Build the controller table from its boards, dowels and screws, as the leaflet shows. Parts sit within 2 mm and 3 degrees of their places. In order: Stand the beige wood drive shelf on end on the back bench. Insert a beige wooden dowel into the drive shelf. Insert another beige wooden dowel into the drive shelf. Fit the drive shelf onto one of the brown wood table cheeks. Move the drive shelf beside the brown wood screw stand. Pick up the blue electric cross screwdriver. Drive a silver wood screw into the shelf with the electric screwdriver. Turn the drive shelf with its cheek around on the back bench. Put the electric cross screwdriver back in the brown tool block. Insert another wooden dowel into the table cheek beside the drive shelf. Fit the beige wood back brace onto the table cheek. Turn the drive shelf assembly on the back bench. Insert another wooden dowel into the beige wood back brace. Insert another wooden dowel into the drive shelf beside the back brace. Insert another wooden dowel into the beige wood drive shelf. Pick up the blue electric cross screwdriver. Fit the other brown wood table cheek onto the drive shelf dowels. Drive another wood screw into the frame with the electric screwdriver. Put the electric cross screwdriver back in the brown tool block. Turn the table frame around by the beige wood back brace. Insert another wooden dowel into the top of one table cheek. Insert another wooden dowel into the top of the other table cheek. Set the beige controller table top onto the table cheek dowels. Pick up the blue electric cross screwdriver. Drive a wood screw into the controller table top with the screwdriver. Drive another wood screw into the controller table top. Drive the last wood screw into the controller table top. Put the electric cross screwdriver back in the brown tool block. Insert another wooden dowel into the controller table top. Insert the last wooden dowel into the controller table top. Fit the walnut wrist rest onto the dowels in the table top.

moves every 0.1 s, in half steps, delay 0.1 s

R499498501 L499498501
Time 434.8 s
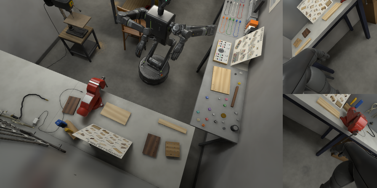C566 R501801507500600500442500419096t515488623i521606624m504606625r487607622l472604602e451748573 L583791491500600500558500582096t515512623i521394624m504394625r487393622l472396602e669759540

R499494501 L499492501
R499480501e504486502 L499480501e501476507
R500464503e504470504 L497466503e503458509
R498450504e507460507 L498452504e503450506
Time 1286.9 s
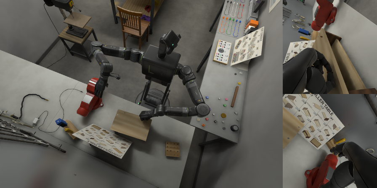C566 R422761379484599507459500409096t515488623i521605624m504606625r487607621l472604602e406735466 L502810331481591463595507469000t518463606i519448608m506455564r490457557l478458552e611757334

L501514499i506522481
L503514497t504475481i506523480
L501510499
L501504499t503480487i504519486
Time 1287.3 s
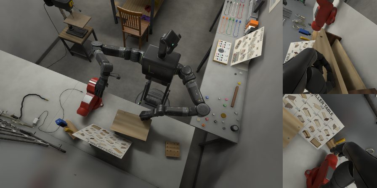C566 R423761379484599507459500409096t515488623i521605624m504606625r487607621l472604602e406735466 L502811331480591463595508469000t518463606i519447608m506455563r490457556l478458551e611757334

Lt501493496i501507496
Lt500501500i500499500
Lt500502500
Lt500502500i500498500
Lt500503500i500497501
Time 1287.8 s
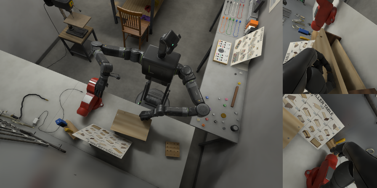C566 R422761379484599507459500409096t515488623i521605624m504606625r487607621l472604602e406735466 L502811331481591463595507469000t518464606i519447608m506455563r490457556l478458551e611757334

Lt500505501i499493501m500500502r500501502l500501501
Lt500506501i498491501m500501506r500502504
Li498491501r500501503l501502505
Lt500504501i499494500m500500506r500501507l501501504
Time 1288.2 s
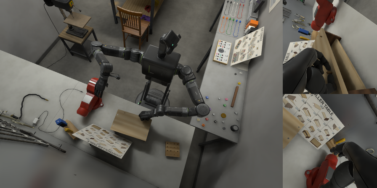C566 R422761379484599507459500409096t515488623i521605624m504606625r487607621l472604602e406735466 L502811331481591463595507469005t517469605i518440608m506456567r490459559l477459552e611757334

L503500500t500500501i500499500m500500507r500501507l501501507
Lt501495499i502508497m500500504r500501504l501500504
Lt502486495i503517492m500500499r500500499l501500500
Lt503478488i504522486m500500497r500500497
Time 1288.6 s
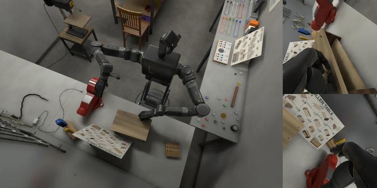C566 R422761379484599507459500409096t515488623i521605624m504606625r487607621l472604602e406735466 L502811331481591464595507469002t518466605i519441606m507457573r490460565l479461559e611757334

Lt502483491i503514492m500500497r500500497l501500497
L503490500t501487494i502511495m500500497r500500497
L503484497t501492496i501507497m500500497r500500497l500500498
L502478496t500498497i500504498m500500497r500500497l500500498
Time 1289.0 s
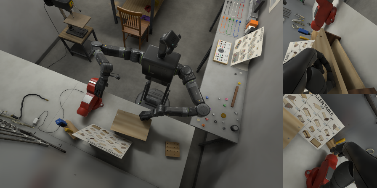C566 R422761379484599507459500409096t515488623i521605624m504606625r487607621l472604602e406735466 L503810331482591464595507469000t518462606i519445606m507456569r490460561l479461555e611757334

L502476496t500503499i500499499m500500497r500500497l500500498
L504486499t499505501i499496501m500500497r500499497l500499498
Lm500499499r500498499l500499499
Lt499501502i499496502m500500503r500499502l500500502
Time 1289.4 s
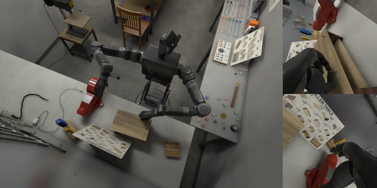C566 R422761379484599507459500409096t515488623i521605624m504606625r487607621l472604602e406735466 L503807330481591463595507469001t518466605i519443606m507456565r490459558l479460553e611755334

Lt500498501i500502501m499500509r500501508l500501507
Lt500496501i500504501
Lt500495500i500505500m500500505
Li501505500
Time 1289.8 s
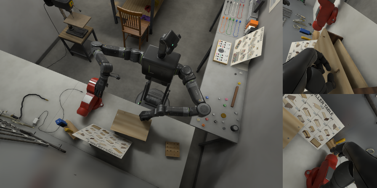C566 R422761379484599507459500409096t515488623i521605624m504606625r487607621l472604602e406735466 L503807330481591464595507469000t518464607i519444608m506457573r490460565l478461559e611755334

Li501504500m500500501
Lt500497500
Lt500496500
Lt500500499i500502499
L501500501t500498498i500504498m500500498r500500499l500500499
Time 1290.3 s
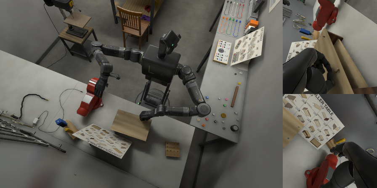C566 R422761379484599507459500409096t515488623i521605624m504606625r487607621l472604602e406735466 L503807330481591464595507469000t517460607i519448609m506457574r490460566l478461559e611755334

L503508500m500500497r500500497l501500497e497498500
L503518500m500500497
L504522499m500500497r500500497l500500498
L506522500r499499498l500499498
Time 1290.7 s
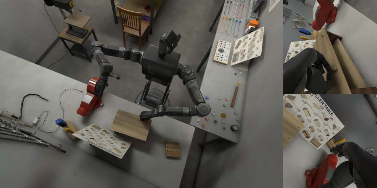C566 R422761379484599507459500409096t515488623i521605624m504606625r487607621l472604602e406735466 L503809330481591463595507469000t517460606i519450607m506457571r491460563l479461557e611755334

Lm500500498
Li500501500r500499499
hold
Lt500498499
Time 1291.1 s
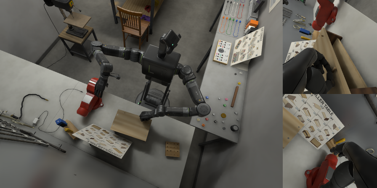C566 R422761379484599507459500409096t515488623i521605624m504606625r487607621l472604602e406735466 L503810330480591463595508469000t517460606i519449606m506457569r490459561l479460555e611756334

hold
Lt500499500
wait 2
L506516503i500501501
hold
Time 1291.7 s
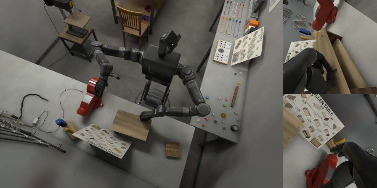C566 R422761379484599507459500409096t515488623i521605624m504606625r487607621l472604602e406735466 L503810330480591463595508469000t517460605i519449606m506457569r490459561l479460555e611756334

hold
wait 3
Lt500499500
hold
Li500500501
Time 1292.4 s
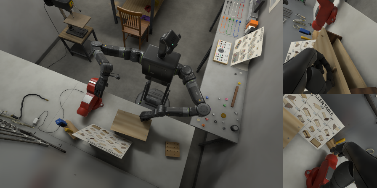C566 R422761379484599507459500409096t515488623i521605624m504606625r487607621l472604602e406735466 L503810330480591463595508469000t517460605i519449606m506457569r490459561l479460555e611756334

hold
hold
L506516503
hold
hold
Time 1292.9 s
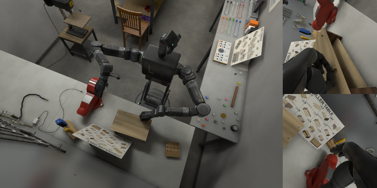C566 R422761379484599507459500409096t515488623i521605624m504606625r487607621l472604602e406735466 L503810330480591463595508469000t517460605i520449605m506457569r490459561l479460555e611756334

hold
hold
hold
hold
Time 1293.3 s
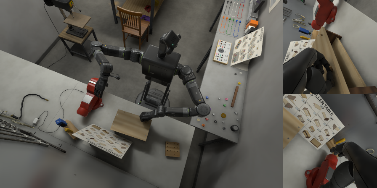C566 R422761379484599507459500409096t515488623i521605624m504606625r487607621l472604602e406735466 L503811329481591463595508470000t517460606i519448606m506457569r490459561l479460555e611756334

hold
hold
hold
Li501501500
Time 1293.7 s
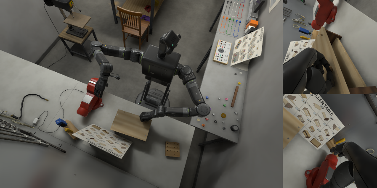C566 R422761379484599507459500409096t515488623i521605624m504606625r487607621l472604602e406735466 L503811329481591463595508470000t517460606i519448606m506457569r490459561l479460555e611756334

hold
Li500502500
hold
hold
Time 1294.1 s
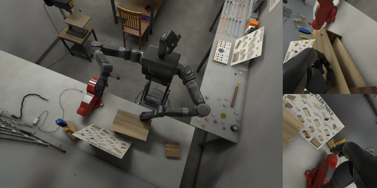C566 R422761379484599507459500409096t515488623i521605624m504606625r487607621l472604602e406735466 L503811329481591463595508470000t517460606i520448606m506457569r490459561l479460555e611756334

Lt501499499
hold
hold
hold
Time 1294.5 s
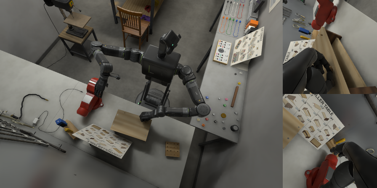C566 R422761379484599507459500409096t515488623i521605624m504606625r487607621l472604602e406735466 L503811329481591463595508470000t517461605i519449606m506457569r490459561l479460555e611756334

hold
hold
hold
hold
hold
hold
hold
hold
hold
hold
Lt500498500
hold
hold
hold
hold
hold
hold
hold
hold
hold
hold
hold
hold
hold
Lt500499499
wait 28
Li500502500
hold
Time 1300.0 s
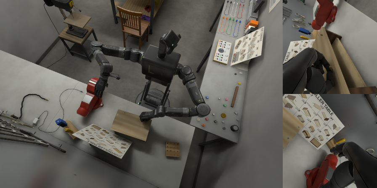C566 R422761379484599507459500409096t515488623i521605624m504606625r487607621l472604602e406735466 L503811329481591463595508470000t517460605i519449606m506457569r490459561l479460555e611756334

Lt501498500
hold
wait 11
Lt500499499
hold
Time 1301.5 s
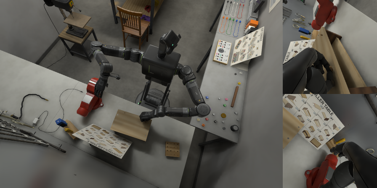C566 R422761379484599507459500409096t515488623i521605624m504606625r487607621l472604602e406735466 L503811329481591463595508470000t517460606i519449606m506457568r490459561l479460555e611756334

hold
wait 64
Lt500498500
hold
hold
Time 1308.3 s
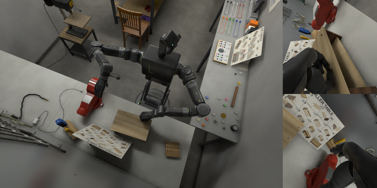C566 R422761379484599507459500409096t515488623i521605624m504606625r487607621l472604602e406735466 L503811329481591463595508470000t517461606i519449606m506457568r490459561l479460555e611756334

Lt501498499
hold
hold
hold
hold
